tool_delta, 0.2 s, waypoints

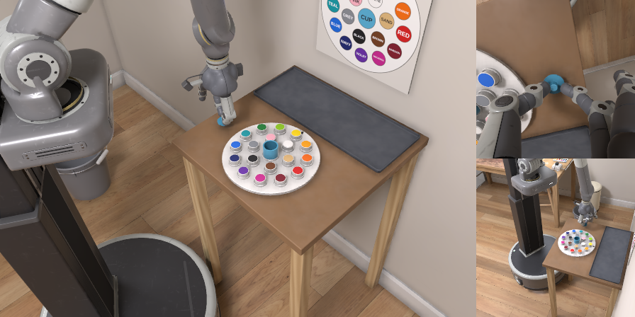R -97 846 988, -1 100 2, -37 -2 93, 16, tips 0 -21 176, 30 102 173, 0 18 178, -30 103 174. Base. Camera 1687, -5 72 69, 100 7 0

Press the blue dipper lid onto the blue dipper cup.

R494486483500500500485t500506498i500496502m500488496r500505497 B500500500
